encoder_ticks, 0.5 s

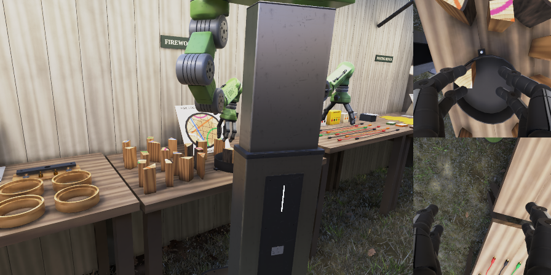R joints 62 -15 79 49 119 149 21, 275 -569 252, 0 0 -100, 81 58 0, 126, tips 18 -74 147, 18 74 147, -18 74 147, -18 -74 147. L joints -37 -40 77 66 119 142 -13, 334 35 165, -3 15 -99, 99 12 -1, 46, tips 18 31 146, 18 -31 146, -18 -31 146, -18 31 146. Torso joints 795. Base. Camera -864 443 484, 94 -25 -25, -25 -97 2
2756,1881,2948,2600,3400,3745,2287,126,18,-74,147,18,74,147,-18,74,147,-18,-74,147,1623,1598,2923,2795,3397,3659,1903,46,18,31,146,18,-31,146,-18,-31,146,-18,31,146,795,0,0,2048

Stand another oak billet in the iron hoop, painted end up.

2756,1879,2950,2601,3399,3745,2286,126,18,-74,147,18,74,147,-18,74,147,-18,-74,147,1879,1807,2851,2656,3448,3593,1797,47,18,32,146,18,-32,146,-18,-32,146,-18,32,146,795,0,0,2048
